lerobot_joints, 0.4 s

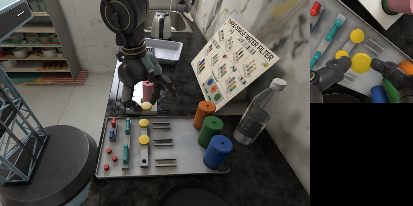R joints 25 39 3 116 1 18 -55, 640 -226 138, 14 -1 -99, 84 53 11, 31, tips 0 -29 175, 30 97 175, 0 25 178, -30 97 175. Torso joints 625. Base. Camera 618 -618 516, 9 72 -69, 99 -10 3
{"j1.pos": 25.0, "j2.pos": 38.6, "j3.pos": 3.4, "j4.pos": 115.7, "j5.pos": 0.7, "j6.pos": 17.8, "j7.pos": -55.3, "grip.pos": 20, "thumb_x.pos": 0.0, "thumb_y.pos": -28.7, "thumb_z.pos": 175.3, "index_x.pos": 30.3, "index_y.pos": 96.7, "index_z.pos": 175.4, "middle_x.pos": 0.0, "middle_y.pos": 25.2, "middle_z.pos": 177.5, "ring_x.pos": -30.3, "ring_y.pos": 96.7, "ring_z.pos": 175.2, "t1.pos": 624.8, "forward.pos": 0.0, "left.pos": 0.0, "turn_left.pos": 0.0}

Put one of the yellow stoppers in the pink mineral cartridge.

{"j1.pos": 15.1, "j2.pos": 32.9, "j3.pos": 2.3, "j4.pos": 121.3, "j5.pos": 0.8, "j6.pos": 13.9, "j7.pos": -49.3, "grip.pos": 10, "thumb_x.pos": 0.0, "thumb_y.pos": -14.3, "thumb_z.pos": 170.7, "index_x.pos": 30.3, "index_y.pos": 94.9, "index_z.pos": 176.0, "middle_x.pos": 0.0, "middle_y.pos": 5.3, "middle_z.pos": 169.9, "ring_x.pos": -30.3, "ring_y.pos": 94.3, "ring_z.pos": 176.7, "t1.pos": 624.8, "forward.pos": -0.1, "left.pos": 0.0, "turn_left.pos": 0.0}
